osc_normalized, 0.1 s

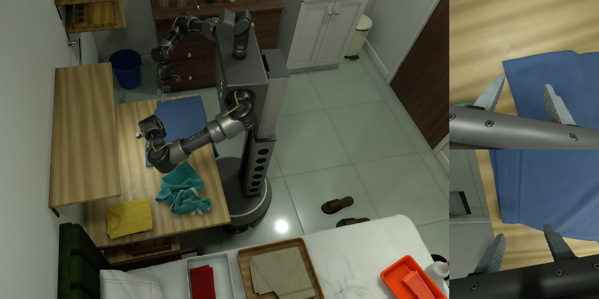R 422 -317 846, 21 9 -97, -32 95 2, 61. L 484 72 849, 23 -11 -97, -38 -93 1, 61. Base. Camera 329 1164 2429, -12 -55 -82, -99 14 5

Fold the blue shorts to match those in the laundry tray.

[0.002, -0.003, -0.077, -0.009, -0.012, -0.076, -0.10, 0.016, -0.005, -0.079, 0.004, 0.015, 0.098, -0.12, 0.000, 0.000, 0.000]
